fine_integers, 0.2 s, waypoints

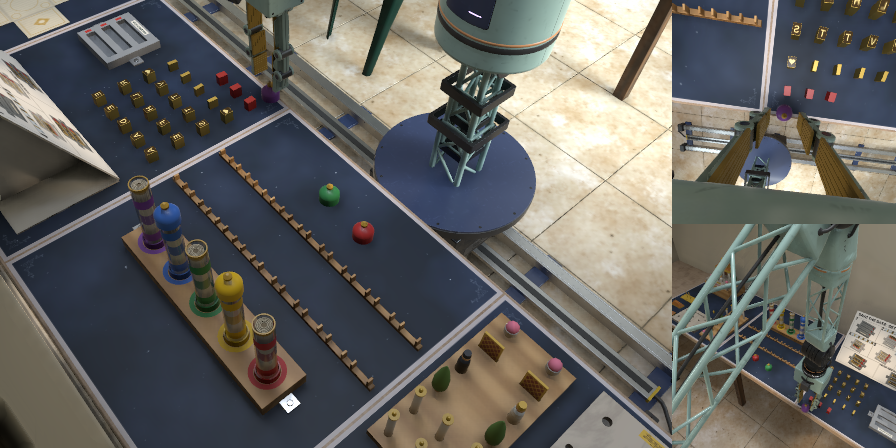R 604 -102 70, 0 0 -100, 0 -100 0, 54. Base. Camera 1202 711 896, -43 -43 -79, -75 66 5
60419,-10180,7010,-31410,58,16,5447,0,0,0

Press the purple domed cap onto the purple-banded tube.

60406,-10178,5360,-31414,67,40,5448,7,2,1
